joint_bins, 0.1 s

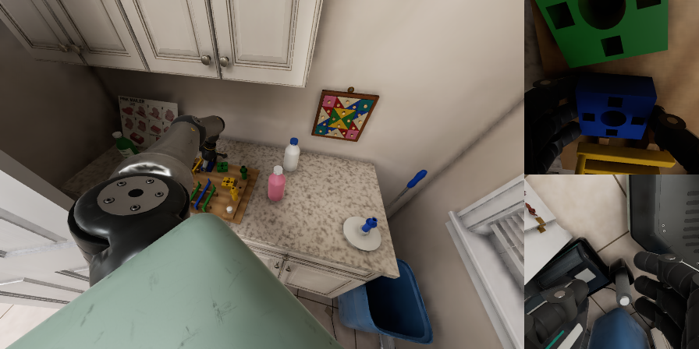R joints 12 29 -122 48 4 -17 26, 60 -326 559, -1 0 -100, 0 100 0, 40, tips 0 -30 145, 23 28 146, 0 28 146, -23 28 146. L joints 70 57 -123 29 -56 17 110, 398 784 948, -16 27 -95, -83 -56 -2, 55, tips 0 38 145, 23 -34 147, 0 -34 147, -23 -34 147. Torso joints 940. Base. Head 45 48. Camera 109 57 1665, 47 47 -74, 70 -71 0

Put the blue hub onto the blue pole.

128 128 128 128 128 128 128 81 128 128 128 128 128 128 128 128 128 128 128 128 128 128 128 128 128 128 128 77 128 128 128 128 128 128 128 129 128 128 129 128 128 128 128 128 128 128
